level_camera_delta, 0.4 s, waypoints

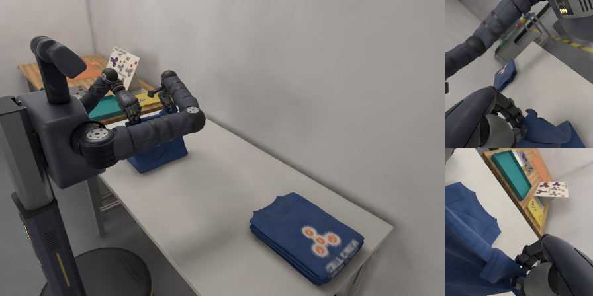R -232 634 1381, 28 94 18, -64 4 77, 3, tips 16 41 123, 21 60 125, 4 58 125, -13 55 122, -28 55 109. L -386 633 1239, 23 97 -7, -65 21 73, 0, tips 16 -43 122, 19 -60 126, 4 -58 125, -12 -53 122, -27 -55 109. Base. Camera 876, 2 52 85, 100 -5 0

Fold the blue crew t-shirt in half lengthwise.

R534500474500501500497t503527486i499482493m501490496r500499499l500500500 L523500486499508500499t504475486i501519492m501509496r499500500l499499500 B499500542
